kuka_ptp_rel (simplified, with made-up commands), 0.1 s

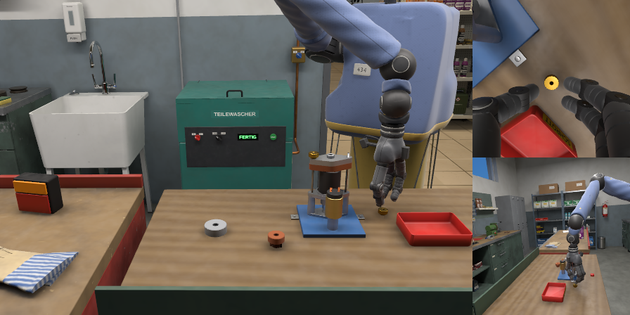R joints 119 -2 -121 114 -50 15 33, 564 172 59, 0 0 -100, -99 17 0, 33, tips 0 -29 176, 15 27 178, -15 27 179. Torso joints 673. Base. Camera 1693 438 578, -78 -53 -34, -56 83 -2

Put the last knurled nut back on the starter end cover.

PTP_REL {A1 -0.06, A2 -0.03, A3 0.02, A4 -0.06, A5 -0.15, A6 0.09, A7 -0.71}
GRIP(32.6)
